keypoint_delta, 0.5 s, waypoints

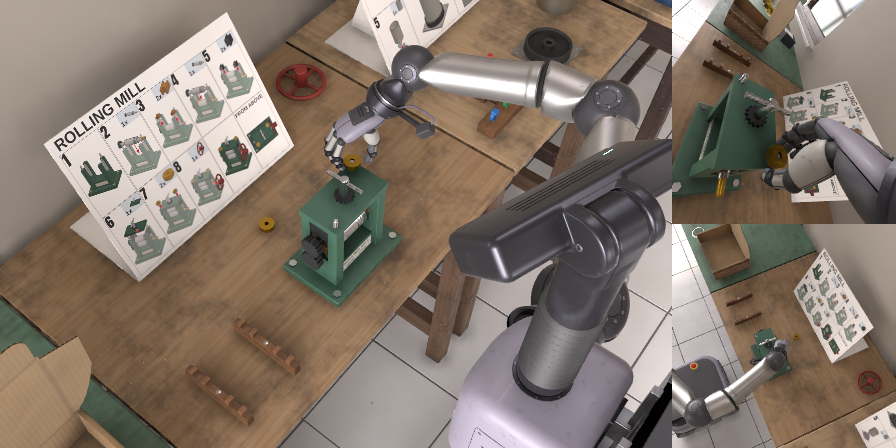R 33 1047 900, 1 100 0, -97 1 -24, 34, tips 13 16 105, 18 62 105, 4 62 105, -10 63 102. Base. Camera 1241, 0 81 59, 100 0 0

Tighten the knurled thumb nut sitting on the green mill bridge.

R501500501473500537516499464t499500500i500500500m500500500r500500500 B500500500
